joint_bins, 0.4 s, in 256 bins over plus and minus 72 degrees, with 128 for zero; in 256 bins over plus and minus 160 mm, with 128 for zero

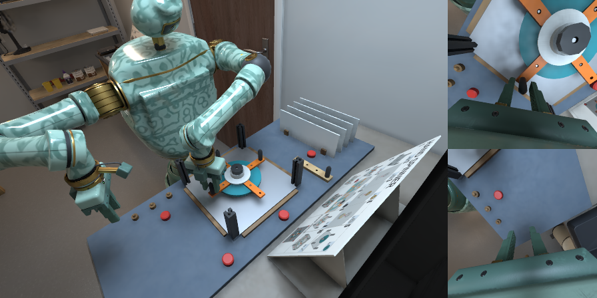R joints 129 76 -108 117 -119 117 -68, 422 -373 999, 0 1 -100, 94 -35 0, 30. L joints 109 -9 -105 76 -106 92 -5, 455 -112 899, 0 0 -100, 87 49 0, 30. Torso joints 258. Base. Camera 893 -313 1452, -65 40 -65, 62 78 -13

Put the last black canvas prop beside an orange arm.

128 128 128 128 128 128 128 70 131 129 130 129 130 131 127 71 128 128 128 128
